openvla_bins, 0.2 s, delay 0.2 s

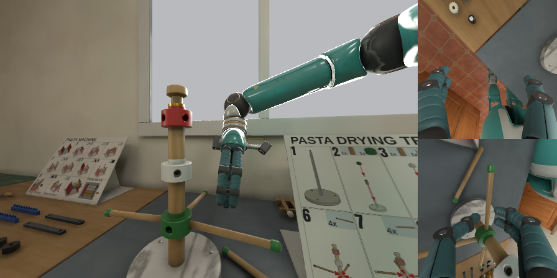R 35 114 270, -18 87 -47, -9 -49 -87, 24, tips 0 -21 146, 12 20 147, -12 20 147. L -311 65 87, 1 100 0, 86 0 51, 126, tips 0 75 145, 12 -74 147, -12 -74 147. Base. Head -31 0. Camera 255, 0 -100 0

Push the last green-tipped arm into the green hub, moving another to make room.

128 128 128 127 129 128 48 128 128 128 128 128 128 128 128 128 128 128 128 128 128 128 255 128 128 128 128 128 128 128 128 128 128 128 128 128 128
